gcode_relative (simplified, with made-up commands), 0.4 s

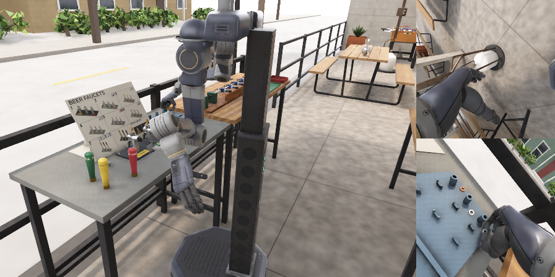R 514 -508 12, -2 0 -100, 99 14 -2, 3, tips 18 33 107, 18 58 108, 6 45 65, -10 42 58, -22 41 52. L -28 461 139, -58 -43 -69, 5 -87 49, 96, tips 15 12 123, 21 -106 124, 4 -106 125, -13 -107 122, -28 -104 102. Base. Camera -269 1202 682, 26 -87 -42, -96 -30 3

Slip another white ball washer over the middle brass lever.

T1 G91 G1 X-2.9 Y13.4 Z21.1 A0.0 B0.0 C0.0 S0.4
